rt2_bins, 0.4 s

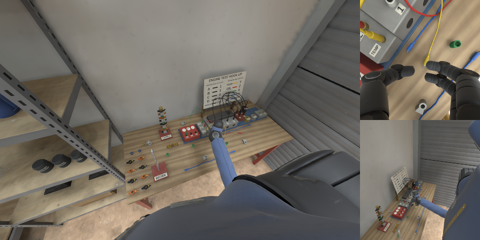R 584 -511 77, 12 -16 -98, -82 -57 -1, 22, tips 0 -23 159, 15 22 160, -15 22 160. Base. Camera 128 -31 1012, 62 -21 -75, -33 -94 0

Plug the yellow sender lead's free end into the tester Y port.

0 117 121 116 154 145 88 217 128 128 128 128 128 128 128 128 128 128 128 128
